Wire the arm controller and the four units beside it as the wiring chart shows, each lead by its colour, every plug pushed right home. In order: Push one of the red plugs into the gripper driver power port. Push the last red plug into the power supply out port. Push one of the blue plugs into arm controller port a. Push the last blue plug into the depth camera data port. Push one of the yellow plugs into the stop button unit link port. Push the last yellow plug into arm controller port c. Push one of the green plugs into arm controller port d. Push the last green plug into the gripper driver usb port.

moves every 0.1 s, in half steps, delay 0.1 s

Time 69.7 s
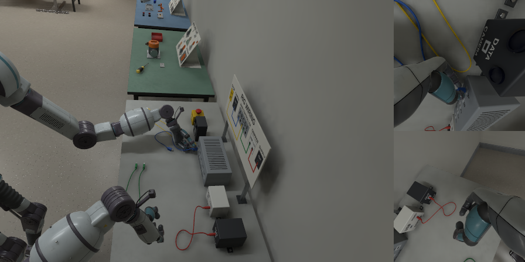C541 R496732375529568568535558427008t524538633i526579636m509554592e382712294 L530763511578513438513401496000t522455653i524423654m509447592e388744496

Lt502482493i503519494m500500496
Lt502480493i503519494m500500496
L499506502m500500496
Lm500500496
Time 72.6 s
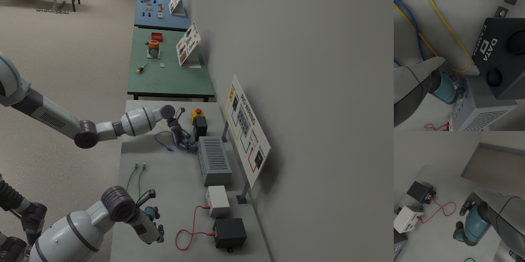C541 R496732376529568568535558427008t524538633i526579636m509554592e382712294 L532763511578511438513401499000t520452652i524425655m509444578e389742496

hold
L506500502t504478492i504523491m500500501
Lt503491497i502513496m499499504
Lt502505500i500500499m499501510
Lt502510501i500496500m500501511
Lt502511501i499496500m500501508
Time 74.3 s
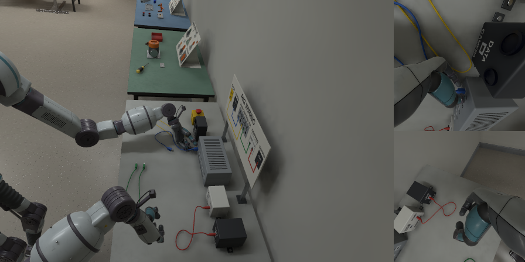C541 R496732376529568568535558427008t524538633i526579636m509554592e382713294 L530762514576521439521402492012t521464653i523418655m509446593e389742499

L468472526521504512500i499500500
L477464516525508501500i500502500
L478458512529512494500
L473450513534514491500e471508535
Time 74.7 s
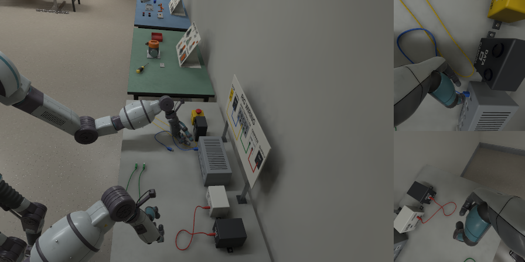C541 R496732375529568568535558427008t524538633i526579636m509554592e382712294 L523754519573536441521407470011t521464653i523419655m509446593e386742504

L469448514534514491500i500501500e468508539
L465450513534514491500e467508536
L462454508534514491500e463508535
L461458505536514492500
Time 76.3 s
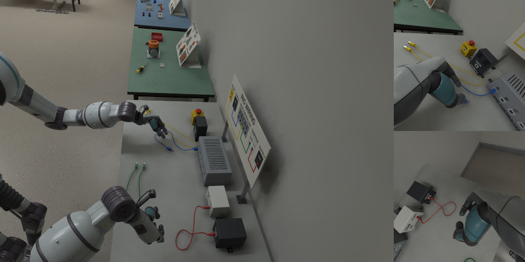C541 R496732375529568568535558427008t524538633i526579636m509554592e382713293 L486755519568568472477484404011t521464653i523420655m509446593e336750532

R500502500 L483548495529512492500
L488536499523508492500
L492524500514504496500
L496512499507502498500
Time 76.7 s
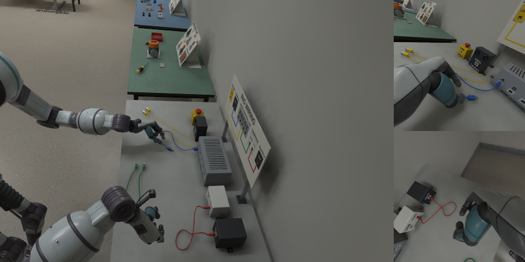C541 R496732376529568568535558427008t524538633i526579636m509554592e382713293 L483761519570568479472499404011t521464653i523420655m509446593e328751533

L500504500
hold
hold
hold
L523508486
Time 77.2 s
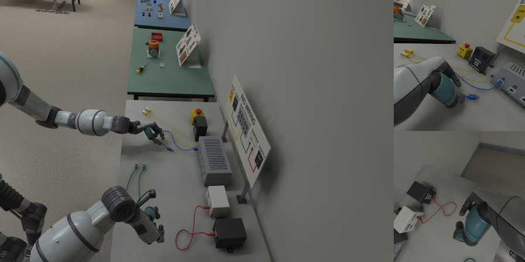C541 R496732376529568568535558427008t524538633i526579636m509554592e382713294 L483762519570568479471500404011t521464653i523420655m509446593e328751533

L545516473e544510477
L549524473e545508475
L539526480
L525524486
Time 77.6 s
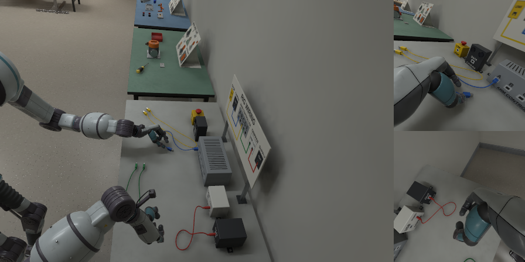C541 R496732375529568568535558427008t524538633i526579636m509554592e382712294 L493767514570568479471500404011t521464653i523420655m509446593e337753527

L510520493
L503514497
L500512500
hold
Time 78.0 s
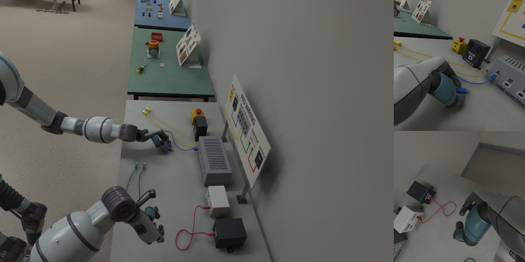C541 R496732376529568568535558427008t524538633i526579636m509554592e382713294 L494769513570568479471500404011t522464653i523420655m509446593e338754525

hold
Lt498500500
Lt497501500
L502504501t498500500i500501500
L504504501t498497500i500504500
L506502502i500504500
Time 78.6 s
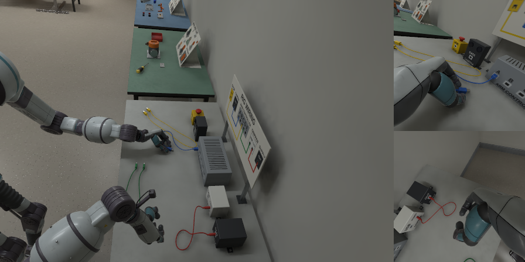C541 R496732375529568568535558427008t524538633i526579636m509554592e382713294 L494770513570568479471500404011t523464653i523420655m509446593e338754525

Lt498496500i500505500
Lt498496500i500505500
Lt498496500i500505500
Lt498496500i500505500
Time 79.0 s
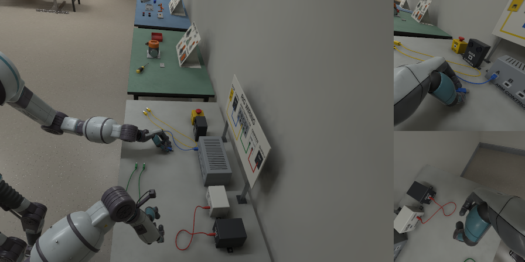C541 R496732375529568568535558427008t524538633i526579636m509554592e382713294 L495770513570568479471500404004t523460653i524426655m509446593e338754525

Lt498498500i500501500
Lt499492498i501507498m500500498
L500502500t500485495i503515495m500501496
L501492502t501479492i504520492
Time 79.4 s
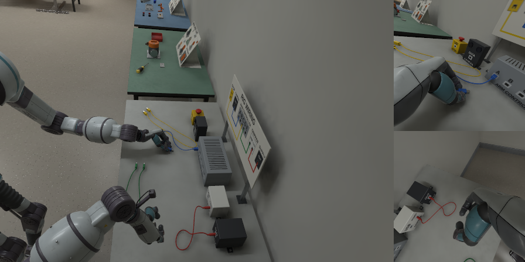C541 R496732375529568568535558427008t524538633i526579636m509554592e382713294 L495770513570568479471500404001t523459654i524428655m509446592e338754525

L503480505498500501500t500480493m500500496
L505464512489496501500t500485496i502515495m500500496e515490513
L506454516480494505500t500491498i500509497m500500496
L505450518471492506500t500490497i500510497m500500496
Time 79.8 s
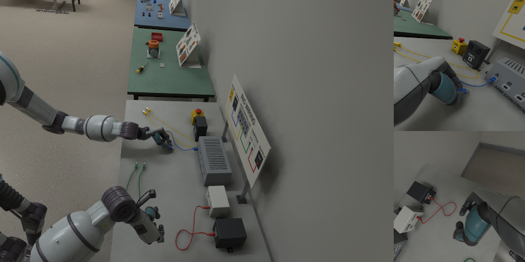C541 R496732376529568568535558427008t524538633i526579636m509554592e382713294 L495764515570567476473494404000t522458653i525429655m509446587e341752527

L505450520465490507500t501489497m500500496
L504454524462488508500t501487496i502513496m500500496
L502454528462488508500t502485496i503515495m500500497e531492501
L502458530464488508500t502483495i503517494m500499497e530490503
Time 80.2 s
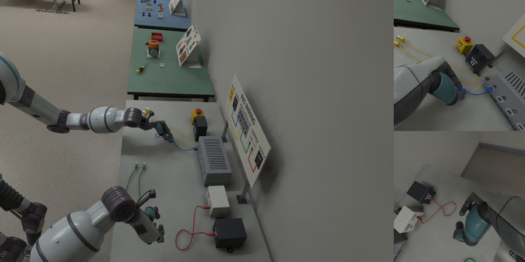C541 R496732375529568568535558427008t524538633i526579636m509554592e382713294 L496754519569563465482468407000t522458653i524429655m509446581e347751526

L503460534464488508500t502481494i503519493e533490501
L505466539462490508500t502479493i503521492m500498499
L506470543463490506500t503479493m500499499
L507480548465488507500
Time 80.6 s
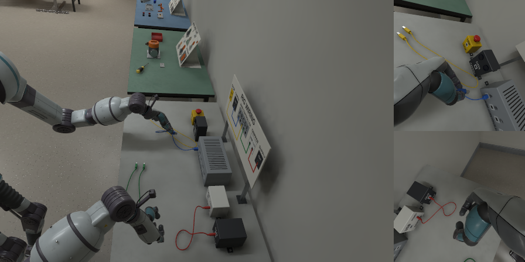C541 R496732375529568568535558427008t524538633i526579636m509554592e382713294 L497744527570554453493439421000t522457653i524429655m509444579e353749526

L510490551464488508500t502482494i503518493
L515502550464488508500t503480493i504520492
L520512547464488508500t503482494i503518493
L526524541465488507500t503480493i503519492
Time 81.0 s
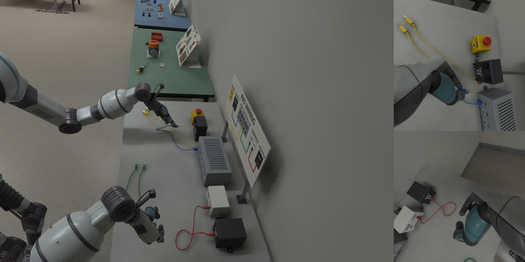C541 R496732376529568568535558427008t524538633i526579636m509554592e382713294 L500743536571545446502422437000t523457653i525429655m509444579e361747524

L529530535465488507500t503479493i503520492
L531534530464488508500
L532534526465488507500
L532538520465488507500
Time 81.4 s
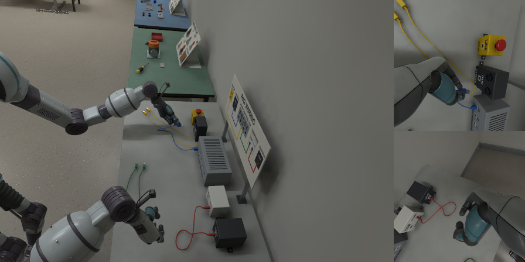C541 R496732376529568568535558427008t524538633i526579636m509554592e382713294 L507749543574533441511408462000t523457653i525429655m509445579e371744521

L533538516464488508500
L536538512464488508500
L535538510465488507500
L529532508471488506500
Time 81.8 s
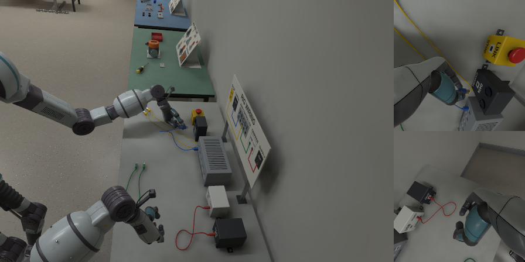C541 R496732375529568568535558427008t524538633i526579636m509554592e382713294 L515758546578519440519402493000t523457653i525429655m509445579e381740518

L521524506478490504500
L513514504487494502500
L506508502495498503500
Lt503482494i503518493
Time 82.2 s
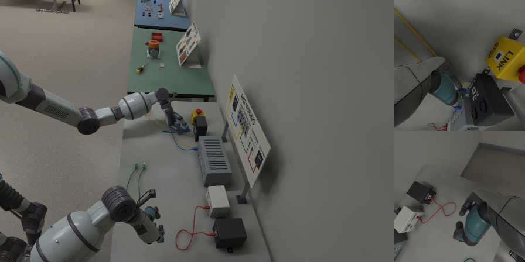C541 R496732376529568568535558427008t524538633i526579636m509554592e382713294 L519762547580514442521402506000t523457653i525429655m509445579e385737517

Lt502488496i501511496
Lt502491497i500509497
hold
hold
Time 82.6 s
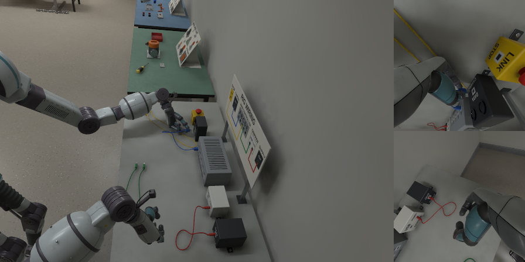C541 R496732376529568568535558427008t524538633i526579636m509554592e382713294 L519762547580514442521402505001t524458653i524429655m509445579e385737517

hold
L513508499497500497500
L521516498493502494500
L518514497495502494500
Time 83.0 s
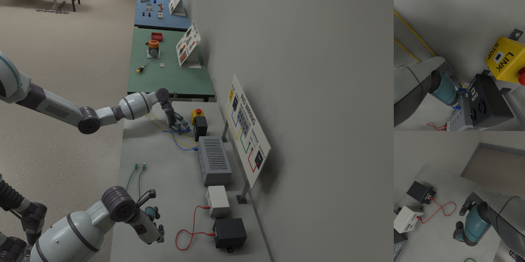C541 R496732375529568568535558427008t524538633i526579636m509554592e382713294 L521763547580511441519402508001t524458653i524429655m509445579e387736517

L506506500t501488497i502511497
Lt499490497i502510497
Lt498490497
hold
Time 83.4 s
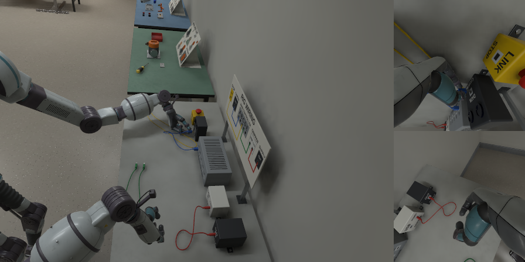C541 R496732375529568568535558427008t524538633i526579636m509554592e382713294 L522764547580510441518402508001t523458653i525429655m509445578e387735517

L502500501
hold
hold
hold
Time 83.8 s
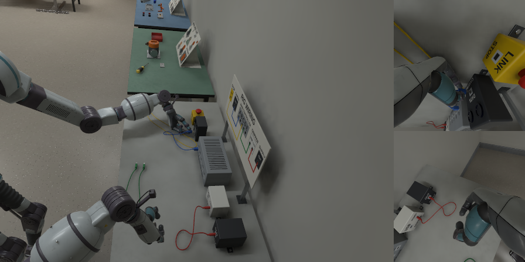C541 R496732376529568568535558427008t524538633i526579636m509554592e382713294 L522764547580510441518402508001t522458653i525429655m509445578e388735517

L502498501504500501500
L504498501507500504500
L506498502
L508500502
L508500502
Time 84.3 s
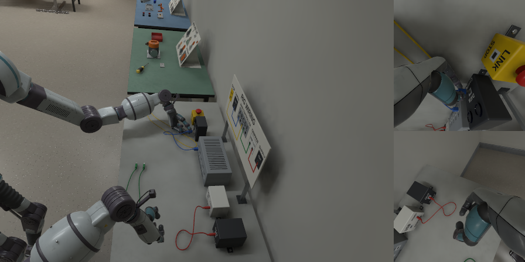C541 R496732375529568568535558427008t524538633i526579636m509554592e382713294 L523764547580513441520402505001t522458653i525429655m509445578e389734518

L506500502
L504500499
hold
Lt501488497i502513496
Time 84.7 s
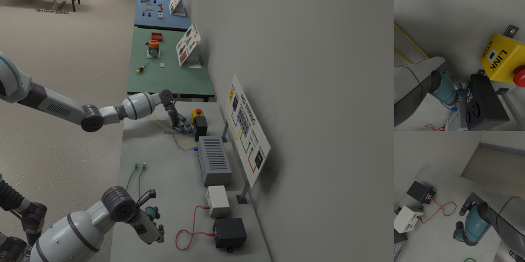C541 R496732376529568568535558427008t524538633i526579636m509554592e382713294 L524764547580513441520402505001t522458653i525429655m509445578e389733518

Lt501486496i502515495
L502500501t501484495i502517494
Lt502482494i503519493
Lt502480494i504521492
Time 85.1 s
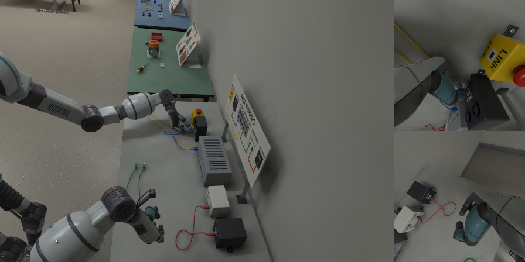C541 R496732376529568568535558427008t524538633i526579636m509554592e382713294 L524764548580513441520402505000t521457653i524429655m509445578e389733518

L502500499t502478493i504523491
L506500500t503478492i504524490
L509498498
L511498499498500499500
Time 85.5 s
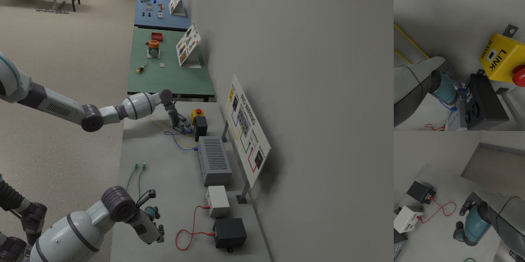C541 R496732376529568568535558427008t524538633i526579636m509554592e382713294 L525764548580513441520402505000t521456653i525429655m509445578e390733518

L513498499
L515498500498500499500
L515498498496500499500
L518496497
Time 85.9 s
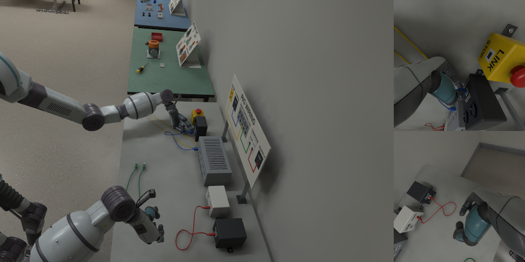C541 R496732376529568568535558427008t524538633i526579636m509554592e382713294 L526763548580512441520402507000t521455652i526428655m509445578e392731519

L520496497
L521498498499500498500
L520498497
L509498496504498499500
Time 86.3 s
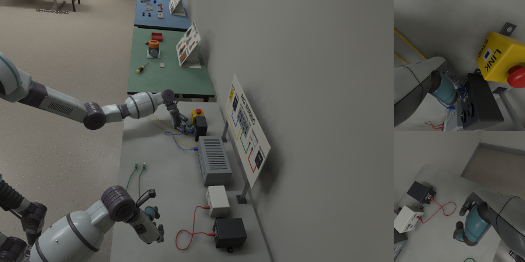C541 R496732376529568568536558427008t524538633i526579636m509554592e382713294 L527763548579511440520402508000t519454652i526427656m509445578e393729519

L501500496506498500500
L499500498504500499500
L499500498
L502500499
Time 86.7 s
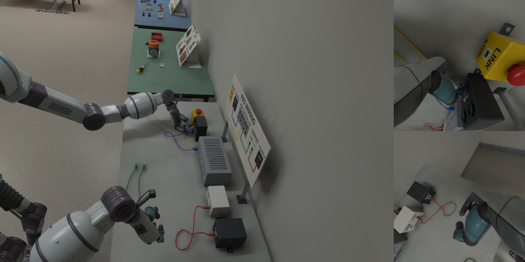C541 R496732375529568568535558427008t524538633i526579636m509554592e382713293 L527763548580513441520402505000t520455652i526428656m509445578e392731518

L504500499
L504500499t503482494i502523491
Lt503479493i502525490
L504500499
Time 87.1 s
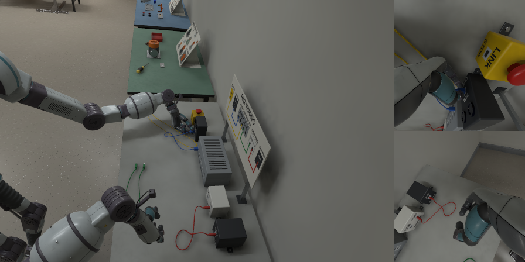C541 R496732375529568568535558427008t524538633i526579636m509554592e382713294 L527763548580513441520402505000t520455652i526428655m509445578e392731519

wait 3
Lt504482494i504521492
Lt502492498i502509497
Lt500501500i500499500
L502500499
Lt500501500
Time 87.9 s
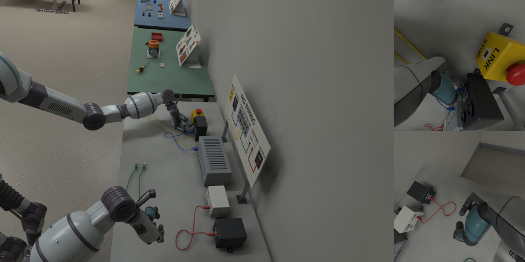C541 R496732376529568568535558427008t524538633i526579636m509554592e382713294 L527763548580513441519402505001t519457652i524425656m509445578e392730519

Lt500501500i500500499
Lt500502500i499498500
Lt501506500i499494500m500500502
Lt502506500i499493499m500501506
Lt502504500m500501505
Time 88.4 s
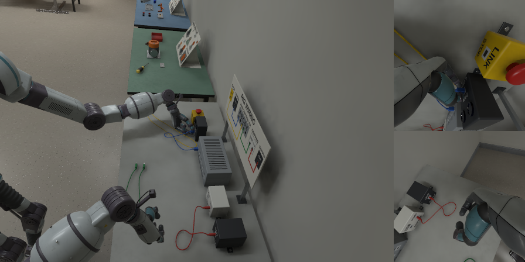C541 R496732375529568568535558427008t524538633i526579636m509554592e382713294 L528763548580513441519402505006t519461653i524423655m509445580e393730519

Li499494500m500501508
Lt501501501m500500505
Lt502501501m500499505
L493506504503500505500t502501501m500500503
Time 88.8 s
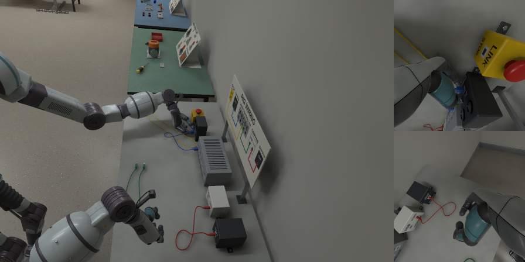C541 R496732375529568568535558427008t524538633i526579636m509554592e382713294 L528762548579513441520402504009t520463653i523421654m509446588e393730519

L485504508507498512500m500500503
L472496519512500518500m500500503
L461486528515500521500
L458462530515504513500i500500501
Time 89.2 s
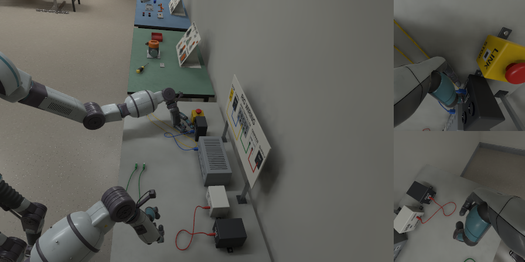C541 R496732376529568568535558427008t524538633i526579636m509554592e382713294 L522762552577528443531405496012t522464653i523417655m509446593e391730522

L461442520514510502500i500503500e473504530
L455426504514514494500e461516526
L443420488515516490500e451526517
L437422467517518486500i500501500
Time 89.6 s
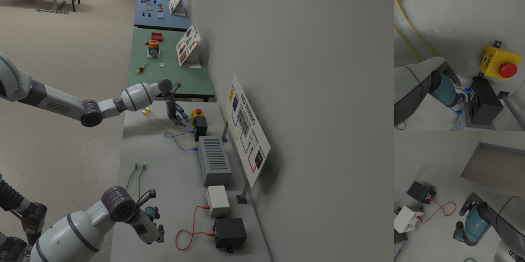C541 R496732376529568568535558427008t524538633i526579636m509554592e382713293 L514750553574533441529406484011t522464653i523420655m509446593e382734527

L433432450517518486500
L432450433514520487500
L435460421514520487500
L439470414516520488500
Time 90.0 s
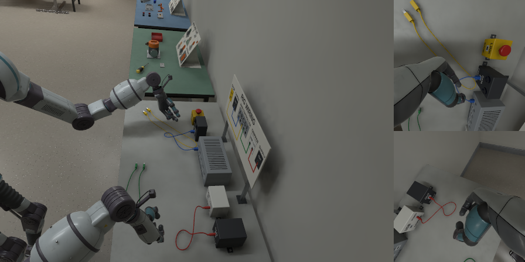C541 R496732375529568568535558427008t524538633i526579636m509554592e382713293 L499736542570534437518406469010t522464653i523420655m509446593e370743525

L440478412516520488500
L439486408514520487500
L439492408514518487500
L446496420513516489500
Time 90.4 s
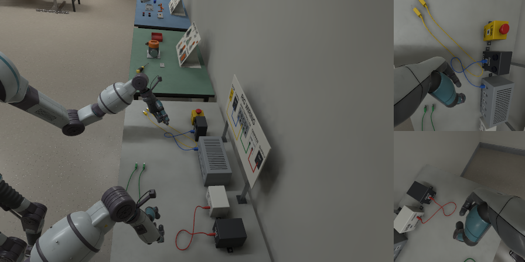C541 R496732376529568568535558427008t524538633i526579636m509554592e382713293 L484732520564536433503411455010t522464653i523420655m509446593e357751520

L456500437511514491500
L472502461506510493500
L485504479
L494502492500504500500
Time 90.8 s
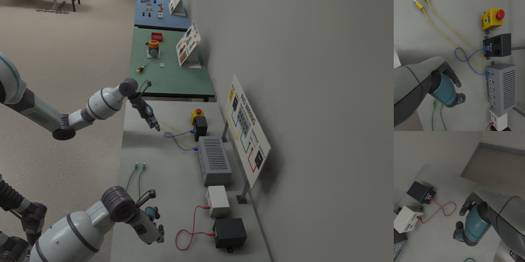C541 R496732375529568568535558427008t524538633i526579636m509554592e382713293 L478732511562537431496414450010t522464653i523420655m509446593e350755517

hold
hold
hold
B500501502
